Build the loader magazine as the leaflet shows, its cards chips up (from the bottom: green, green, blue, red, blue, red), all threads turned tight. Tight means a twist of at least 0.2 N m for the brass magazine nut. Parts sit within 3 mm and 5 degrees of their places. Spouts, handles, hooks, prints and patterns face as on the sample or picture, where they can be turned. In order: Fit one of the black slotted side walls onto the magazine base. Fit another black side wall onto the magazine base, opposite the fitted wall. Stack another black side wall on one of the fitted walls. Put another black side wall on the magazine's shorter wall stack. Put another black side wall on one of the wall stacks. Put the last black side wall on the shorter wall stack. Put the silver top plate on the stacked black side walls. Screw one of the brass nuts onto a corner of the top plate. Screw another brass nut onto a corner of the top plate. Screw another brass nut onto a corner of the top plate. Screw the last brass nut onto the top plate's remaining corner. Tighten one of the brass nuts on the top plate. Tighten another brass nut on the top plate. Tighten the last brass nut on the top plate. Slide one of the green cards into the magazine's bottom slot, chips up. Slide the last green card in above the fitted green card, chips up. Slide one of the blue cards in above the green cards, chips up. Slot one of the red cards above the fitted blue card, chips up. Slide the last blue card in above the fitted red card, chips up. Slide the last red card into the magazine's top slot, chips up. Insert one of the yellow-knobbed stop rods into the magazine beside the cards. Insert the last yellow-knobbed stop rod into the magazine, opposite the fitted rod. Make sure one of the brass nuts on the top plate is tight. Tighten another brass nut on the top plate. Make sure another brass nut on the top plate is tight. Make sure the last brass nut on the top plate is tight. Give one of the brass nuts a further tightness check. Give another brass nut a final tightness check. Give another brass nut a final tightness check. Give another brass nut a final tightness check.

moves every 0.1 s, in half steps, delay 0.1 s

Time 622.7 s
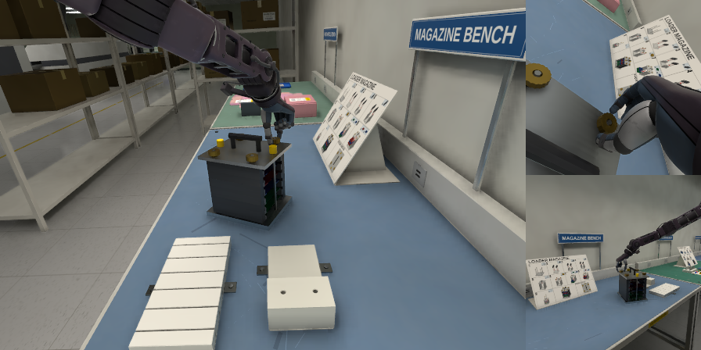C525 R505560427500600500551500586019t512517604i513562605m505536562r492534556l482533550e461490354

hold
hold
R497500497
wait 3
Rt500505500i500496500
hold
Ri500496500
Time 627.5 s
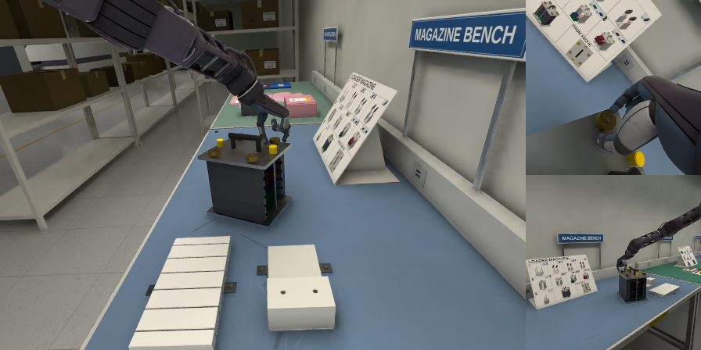C525 R505560425500600499599500516020t512516604i513563605m506536559r491535551l481533546e453490365

hold
Rl500500501
Rr500500502l500500501
Rl500500501
R496494502t500502500i500498500r500500502l501499503
R496480505t500500501i500500501
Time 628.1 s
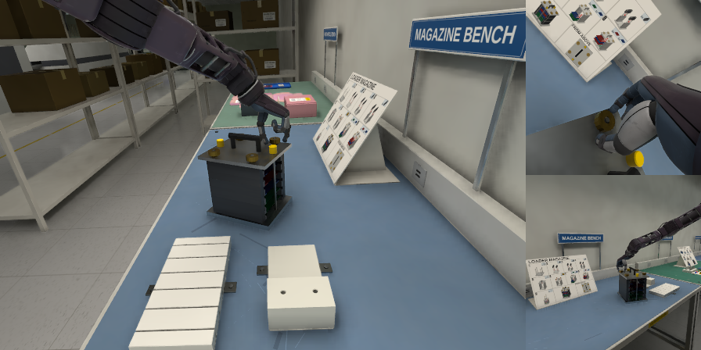C525 R505560425500600499599500516020t512516604i513563605m506536562r492534554l482533548e453490365

R495462506
R496446505i500501500
R496442502
R497448500
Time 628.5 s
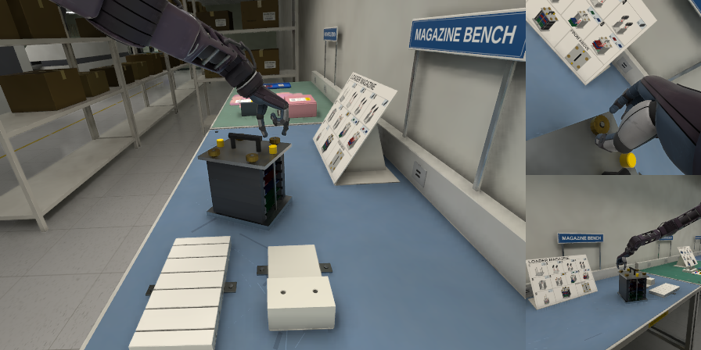C525 R505553426500600499599500516020t512516605i513562606m506536562r492534555l482532550e457489361

R496460499
hold
hold
hold
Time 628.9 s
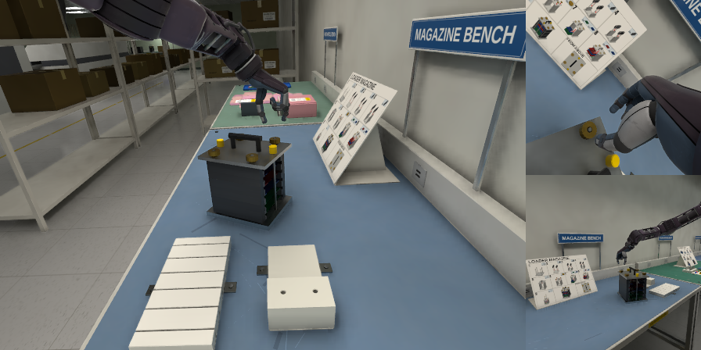C525 R505546426500600499599500516021t512516605i513563605m506536562r492534555l482532550e460487359

R496498502
hold
R497498500 B503502498
B510507494
B521514488
R499502507500500500500 B531521483
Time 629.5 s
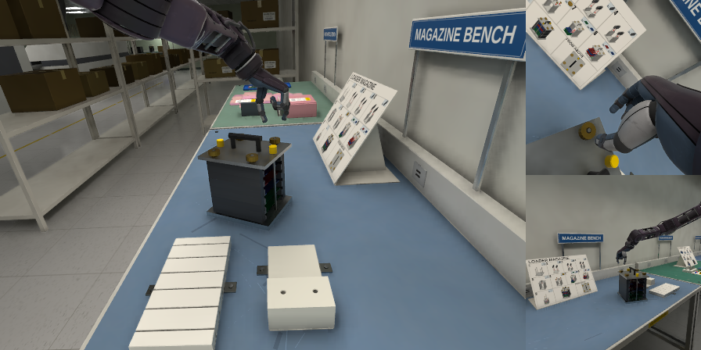C525 R506546426500600499599500515021t512516605i513563605m506536562r492534555l482532550e461487362

R501504511500500500500 B540526479
B548531475
B554534471
B556536470
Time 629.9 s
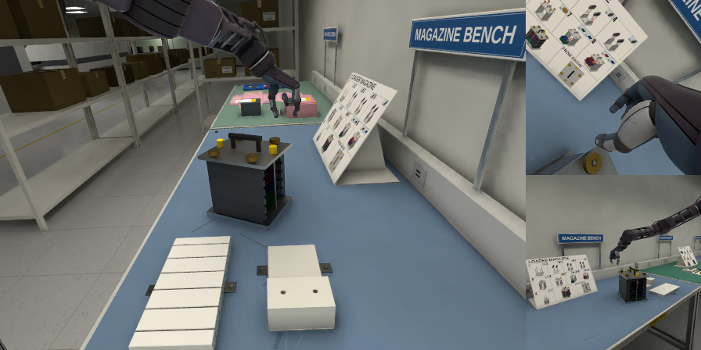C525 R516546438500600500600500509021t512516605i513563605m506536562r492534555l482532550e467487377

R498500499 B558537469
B558537469
B557536469
B553534471
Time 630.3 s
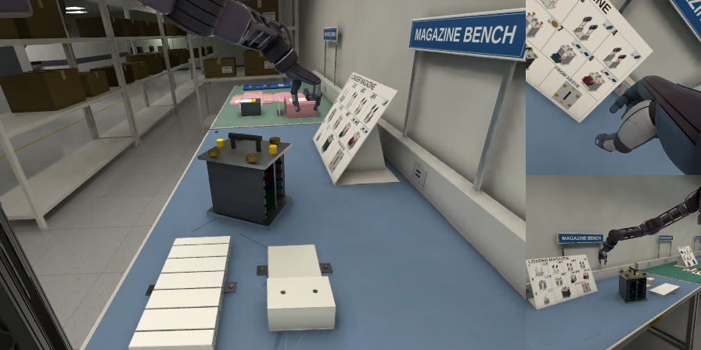C525 R531546451500600499600500500021t512516605i513563605m506536562r492534555l482532550e477487394

B547530474
B540526478
B530520484
B521514489
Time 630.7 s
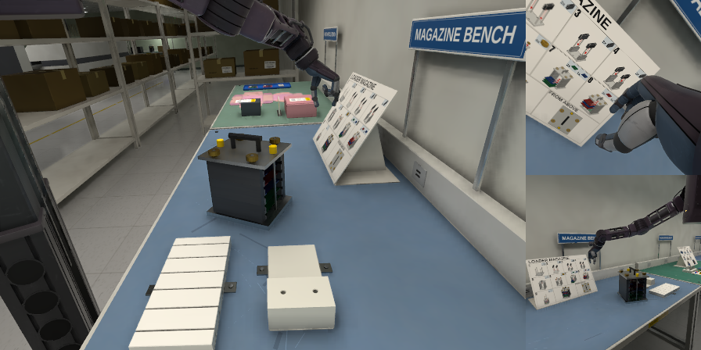C525 R545547461500600499600500493021t512516605i513563605m506536562r492534555l482532550e486488406

B511508494
hold
hold
hold
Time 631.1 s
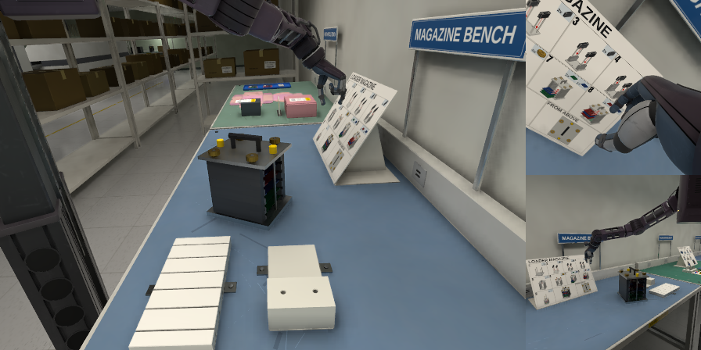C525 R547546463500600499600500491021t512516605i513563605m506536562r492534555l482532550e487488408

hold
hold
hold
hold
